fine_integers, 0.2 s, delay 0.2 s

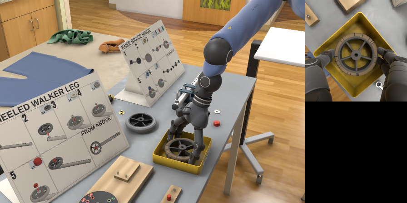R 609 -31 853, 14 29 -95, 89 -46 -1, 118, tips 0 -71 177, 15 69 178, -15 69 179. Base. Camera 116 740 1585, 55 -66 -51, -77 -64 1
60852,-3069,85291,-25119,-15256,-4041,11751,0,-7118,17707,1517,6856,17823,-1517,6910,17869,0,0,0

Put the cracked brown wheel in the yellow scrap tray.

60814,-2995,84870,-25114,-15252,-4079,10270,0,-5546,17805,1517,5593,17923,-1517,5739,17973,3,0,-4
